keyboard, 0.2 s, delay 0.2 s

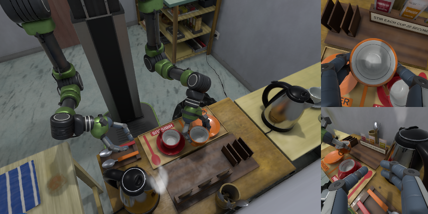R -148 666 337, 81 47 -35, -40 0 -92, 26, tips 0 -22 146, 12 21 146, -12 21 146. L 144 755 416, 28 87 -40, -82 -1 -58, 75, tips 0 44 145, 12 -49 147, -12 -46 147. Base. Camera 865, -2 80 61, 100 3 0

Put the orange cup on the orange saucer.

L> d19 f12 w31 e5 x14
